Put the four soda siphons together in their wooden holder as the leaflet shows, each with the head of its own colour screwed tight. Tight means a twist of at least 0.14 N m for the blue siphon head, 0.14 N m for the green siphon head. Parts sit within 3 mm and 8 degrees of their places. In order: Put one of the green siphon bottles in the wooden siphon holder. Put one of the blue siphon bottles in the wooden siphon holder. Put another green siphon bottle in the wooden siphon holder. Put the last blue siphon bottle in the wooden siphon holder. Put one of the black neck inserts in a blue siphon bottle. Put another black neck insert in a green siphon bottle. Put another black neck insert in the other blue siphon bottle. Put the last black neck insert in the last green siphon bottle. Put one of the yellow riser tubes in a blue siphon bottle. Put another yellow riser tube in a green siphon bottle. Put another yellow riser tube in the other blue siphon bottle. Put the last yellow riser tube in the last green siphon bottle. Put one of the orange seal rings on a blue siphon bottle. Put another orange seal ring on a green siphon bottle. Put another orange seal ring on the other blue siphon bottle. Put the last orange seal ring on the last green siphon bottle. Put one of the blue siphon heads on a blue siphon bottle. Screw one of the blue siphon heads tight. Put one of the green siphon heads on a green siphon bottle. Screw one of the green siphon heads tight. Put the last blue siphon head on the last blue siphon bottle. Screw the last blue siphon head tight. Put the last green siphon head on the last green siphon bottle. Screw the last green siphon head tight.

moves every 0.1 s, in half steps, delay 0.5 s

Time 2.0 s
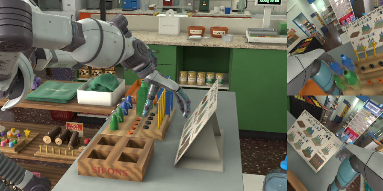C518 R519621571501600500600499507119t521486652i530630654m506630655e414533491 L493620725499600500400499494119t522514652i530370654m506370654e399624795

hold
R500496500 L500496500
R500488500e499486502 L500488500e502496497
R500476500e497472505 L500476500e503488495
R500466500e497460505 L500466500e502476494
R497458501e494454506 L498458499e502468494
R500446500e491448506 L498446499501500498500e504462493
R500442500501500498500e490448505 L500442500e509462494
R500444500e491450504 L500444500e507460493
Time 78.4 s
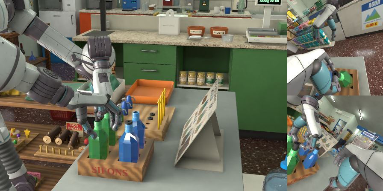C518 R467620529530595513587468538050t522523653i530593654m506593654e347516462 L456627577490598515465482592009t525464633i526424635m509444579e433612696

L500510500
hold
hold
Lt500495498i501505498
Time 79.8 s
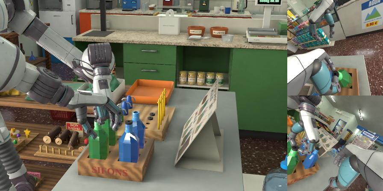C518 R467620529530595513587468538050t522523653i530593654m506593654e347516462 L456633577490598515465482592011t524465633i526423635m509444579e431614697

L499482502
L501464506m500500502
L513456527
L527464555
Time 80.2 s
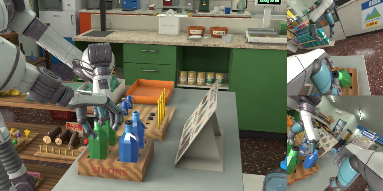C518 R467620529530595513587468538050t522523653i530593654m506593654e347516462 L456633577490598515465482592022t524472634i525414635m509445587e431614697

L537482583498500499500
L543500599
L546514606498500499500
L547518604
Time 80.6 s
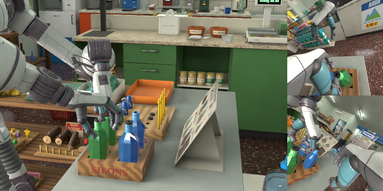C518 R467620529530595513587468538050t522523653i530593654m506593654e347516462 L456628578490598515465482592021t524471634i525413636m509446592e432613697

L547522601498500499500
L547524601
L546528603
L546530603499500497500
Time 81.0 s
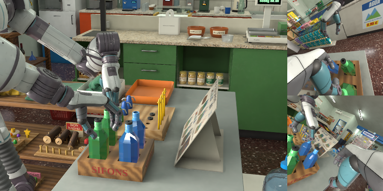C518 R467620529530595513587468538050t522523653i530593654m506593654e347516462 L464626596491599514464484592021t524471634i525413636m509446593e431611710

L547532601
L545534600
L545538600498500499500
L543542599
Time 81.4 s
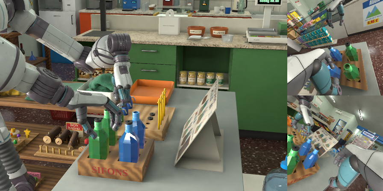C518 R467620529530595513587468538050t522523653i530593654m506593654e347516462 L474630617492599513464485592021t524471634i525413636m509446593e425610728

L542544598
L545544597499498497500
L544548595e471490541
L542550594499500497500
